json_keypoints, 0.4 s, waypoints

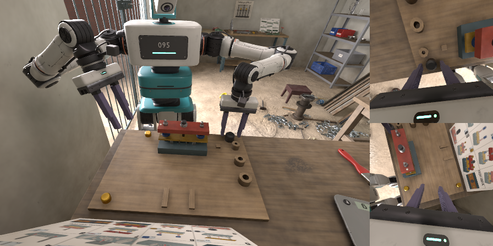R 465 -131 1065, 19 32 -93, 87 -50 1, 47. L 391 273 935, 0 0 -100, -18 -98 0, 58. Base. Camera 920 21 1390, -80 8 -60, 8 100 3
{"right": {"points": [442.5, -168.9, 1176.8, 436.4, -114.3, 1065.0, 494.3, -147.7, 1065.5]}, "left": {"points": [391.3, 272.7, 1055.4, 384.3, 234.4, 935.5, 397.9, 310.7, 935.4]}, "base": [0.0, 0.0, 0.000]}

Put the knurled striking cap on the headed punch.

{"right": {"points": [442.4, -168.8, 1176.8, 436.3, -114.2, 1065.0, 494.3, -147.6, 1065.5]}, "left": {"points": [390.7, 272.6, 1034.6, 383.9, 233.8, 914.8, 397.5, 310.1, 914.4]}, "base": [-0.1, 0.0, 0.000]}
